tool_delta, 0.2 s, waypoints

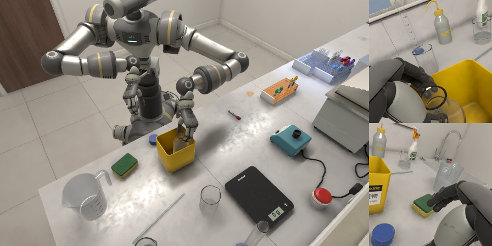R -185 712 740, 31 88 -35, -32 -25 -92, 64, tips 12 1 104, 20 78 106, 6 78 105, -9 34 56, -18 33 50. L 1 727 595, -29 90 -32, -52 14 85, 31, tips 13 -17 104, 20 -61 106, 5 -60 105, -8 -33 55, -18 -33 49. Camera 857, 1 74 68, 100 -2 0

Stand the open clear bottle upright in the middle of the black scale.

R500501500500500500501t500500500i500501500m500500500r500500500l500500500 L500500499500500500484t505459480i497521492m500518492r500500498l500500499
